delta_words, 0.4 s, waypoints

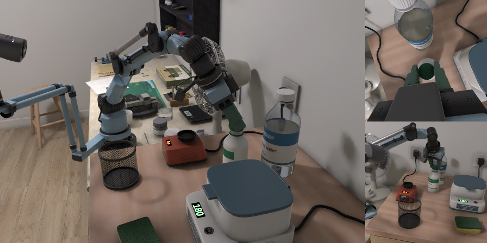R 124 357 705, 50 87 2, 4 0 -100, 34. Camera 519, -2 45 89, 100 3 0

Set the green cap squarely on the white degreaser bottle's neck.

R down 7 tipaway 0 close 34
